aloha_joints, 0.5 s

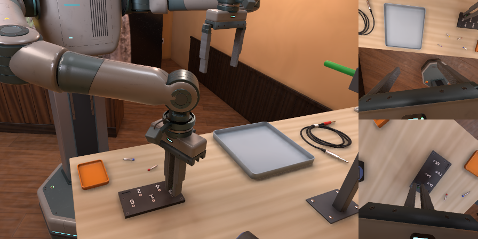R joints 82 9 -91 61 -97 84 -49, 731 -35 35, 0 -1 -100, -98 -18 0, 14. L joints 95 51 -79 114 99 -102 65, 538 272 245, 0 0 -100, 0 -100 0, 128. Torso joints 682. Camera 1105 -337 499, -68 55 -49, 60 80 7
[1.665, 0.892, -1.384, 1.993, 1.733, -1.781, 1.127, 1.00, 1.424, 0.165, -1.582, 1.061, -1.685, 1.472, -0.850, 0.11, 0.682]

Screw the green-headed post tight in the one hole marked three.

[1.665, 0.893, -1.384, 1.993, 1.733, -1.781, 1.127, 1.00, 1.439, 0.168, -1.612, 1.066, -1.657, 1.450, -2.080, 0.11, 0.682]
